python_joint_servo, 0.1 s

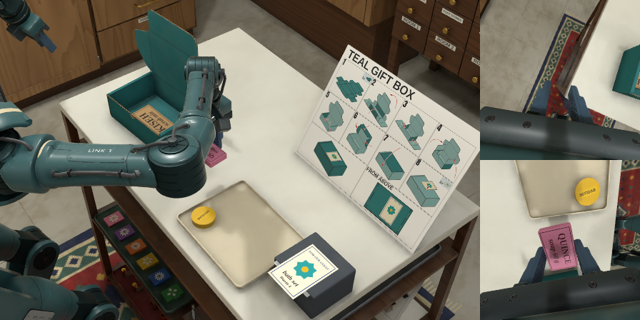R joints 103 57 -107 103 96 -83 137, 457 -286 120, -1 -1 -100, -100 4 1, 47. L joints 94 72 -91 136 69 -82 69, 404 268 154, 42 4 -90, 8 -100 -1, 30. Torso joints 353. Base. Camera -211 -1088 1108, 49 52 -70, 72 -70 -1
right.servo_j([1.798, 0.995, -1.864, 1.794, 1.670, -1.455, 2.384])
right.gripper.move(0.047)
left.servo_j([1.637, 1.261, -1.581, 2.365, 1.210, -1.436, 1.211])
left.gripper.move(0.030)
torso.move(0.353)
base.move(0.000, 0.000, 0.000)

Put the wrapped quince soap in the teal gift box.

right.servo_j([1.769, 0.822, -1.833, 1.766, 1.685, -1.436, 2.524])
right.gripper.move(0.036)
left.servo_j([1.638, 1.262, -1.580, 2.365, 1.213, -1.436, 1.209])
